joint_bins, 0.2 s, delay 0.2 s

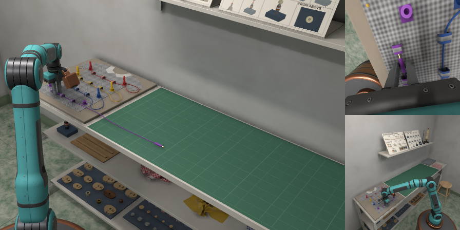R joints -57 15 94 0 70 135, 462 620 34, 0 0 -100, 98 21 0, 17. Base. Camera -240 -1155 1054, 54 65 -53, 78 -62 4

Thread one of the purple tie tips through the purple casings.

128 128 128 128 128 128 39 128 128 128
